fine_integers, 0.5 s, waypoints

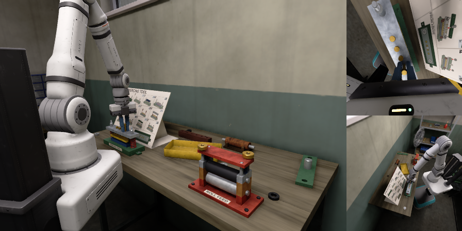R 398 -26 100, 0 0 -100, 64 -76 0, 12. Base. Camera -494 -453 402, 95 20 -25, 20 -98 -5
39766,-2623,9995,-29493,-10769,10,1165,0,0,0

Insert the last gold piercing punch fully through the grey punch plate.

39721,-2700,10182,-29494,-10767,13,2265,-18,0,0
